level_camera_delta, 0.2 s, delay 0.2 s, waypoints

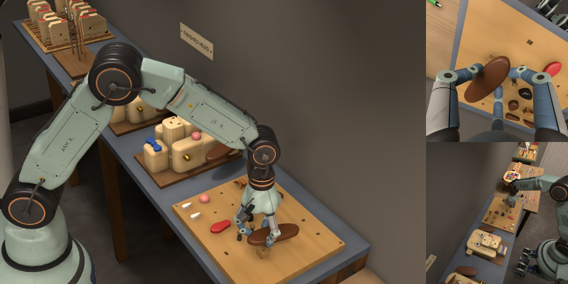R 134 898 844, 6 99 -9, -48 11 87, 45, tips 0 -36 147, 22 17 144, -23 17 144. Base. Camera 957, 1 59 80, 100 -2 0

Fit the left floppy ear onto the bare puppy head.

R467450572502500501485t500518495i493488496m506488496 B500500500
